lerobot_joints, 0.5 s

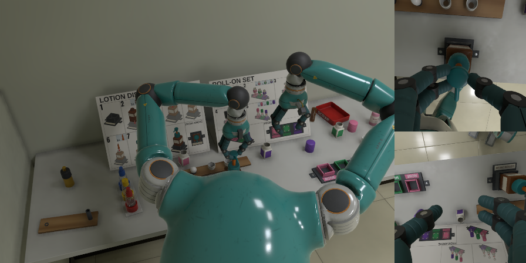R joints 131 61 -70 106 -63 101 141, 424 -100 288, 1 0 -100, -45 90 0, 48, tips 0 -33 145, 12 32 146, -12 32 146. L joints 117 54 -61 125 106 -99 -141, 364 68 195, 5 1 -100, 51 -86 2, 18, tips 0 17 145, 12 -20 147, -12 -17 146. Torso joints 405. Base. Camera -582 -69 1058, 75 21 -63, 25 -97 -3
{"right_j1.pos": 131.3, "right_j2.pos": 61.3, "right_j3.pos": -69.6, "right_j4.pos": 105.8, "right_j5.pos": -62.9, "right_j6.pos": 101.4, "right_j7.pos": 141.5, "right_grip.pos": 38, "right_thumb_x.pos": 0.0, "right_thumb_y.pos": -32.9, "right_thumb_z.pos": 145.0, "right_index_x.pos": 11.5, "right_index_y.pos": 31.6, "right_index_z.pos": 145.9, "right_middle_x.pos": -11.5, "right_middle_y.pos": 32.1, "right_middle_z.pos": 146.4, "left_j1.pos": 116.8, "left_j2.pos": 54.2, "left_j3.pos": -61.4, "left_j4.pos": 124.5, "left_j5.pos": 105.8, "left_j6.pos": -98.6, "left_j7.pos": -140.5, "left_grip.pos": 15, "left_thumb_x.pos": 0.0, "left_thumb_y.pos": 16.9, "left_thumb_z.pos": 145.1, "left_index_x.pos": 11.5, "left_index_y.pos": -19.7, "left_index_z.pos": 146.9, "left_middle_x.pos": -11.5, "left_middle_y.pos": -17.4, "left_middle_z.pos": 145.7, "t1.pos": 404.6, "forward.pos": 0.0, "left.pos": 0.0, "turn_left.pos": 0.0}

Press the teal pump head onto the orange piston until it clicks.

{"right_j1.pos": 131.3, "right_j2.pos": 61.1, "right_j3.pos": -69.7, "right_j4.pos": 105.4, "right_j5.pos": -63.0, "right_j6.pos": 101.5, "right_j7.pos": 141.3, "right_grip.pos": 38, "right_thumb_x.pos": 0.0, "right_thumb_y.pos": -33.1, "right_thumb_z.pos": 145.1, "right_index_x.pos": 11.5, "right_index_y.pos": 31.8, "right_index_z.pos": 145.9, "right_middle_x.pos": -11.5, "right_middle_y.pos": 32.3, "right_middle_z.pos": 146.4, "left_j1.pos": 115.2, "left_j2.pos": 54.0, "left_j3.pos": -62.6, "left_j4.pos": 125.4, "left_j5.pos": 103.5, "left_j6.pos": -97.9, "left_j7.pos": -140.4, "left_grip.pos": 2, "left_thumb_x.pos": 0.0, "left_thumb_y.pos": -21.3, "left_thumb_z.pos": 120.5, "left_index_x.pos": 11.5, "left_index_y.pos": 14.8, "left_index_z.pos": 129.4, "left_middle_x.pos": -11.5, "left_middle_y.pos": 11.2, "left_middle_z.pos": 132.1, "t1.pos": 404.1, "forward.pos": 0.1, "left.pos": -0.1, "turn_left.pos": 0.0}
